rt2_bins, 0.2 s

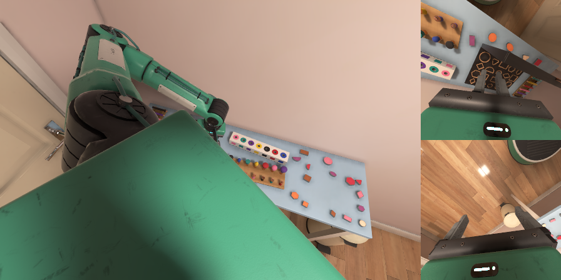R 409 -560 255, 0 0 -100, 0 100 0, 110. L 353 413 192, -7 21 -97, -76 62 19, 22. Base. Head 52 57. Camera 97 55 863, 33 43 -84, 79 -62 0

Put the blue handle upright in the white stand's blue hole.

0 128 128 128 128 128 128 0 113 169 121 136 127 155 204 128 128 128 128 128
